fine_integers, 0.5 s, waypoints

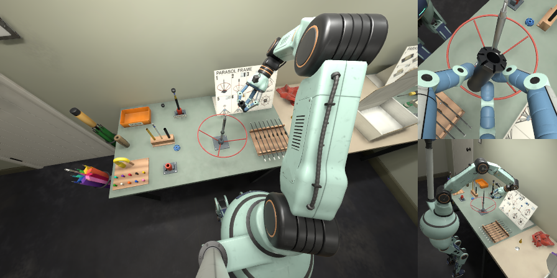R 440 -40 262, -42 57 -71, 90 29 -31, 18, tips 0 -26 146, 12 7 144, -11 6 145. Base. Camera 35 199 774, 45 -8 -89, -18 -98 0
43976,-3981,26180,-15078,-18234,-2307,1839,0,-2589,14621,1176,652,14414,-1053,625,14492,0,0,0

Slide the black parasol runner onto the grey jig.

40275,5218,34016,-10583,-16851,-5489,311,0,-842,13850,776,-348,14014,-141,-963,13591,-12,-5,0
